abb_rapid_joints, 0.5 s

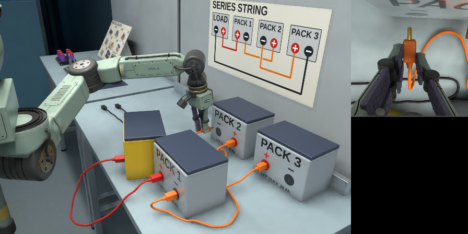R joints -62 106 83 91 -99 -88 -40, 789 140 84, 18 3 -98, 17 -99 0, 17. Torso joints 617. Base. Camera 323 -730 577, 34 84 -42, 92 -38 0
MoveAbsJ [-61.5,105.8,83.3,90.7,-99.1,-88.4,-40.4], vmax, fine, tool0;
g_MoveTo 17.1;
Set_torso [617.2];
Set_base [0.0,0.0,0.0];

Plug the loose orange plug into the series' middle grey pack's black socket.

MoveAbsJ [-61.5,104.9,85.0,92.2,-98.6,-86.3,-39.2], vmax, fine, tool0;
g_MoveTo 9.5;
Set_base [-0.1,0.0,0.0];
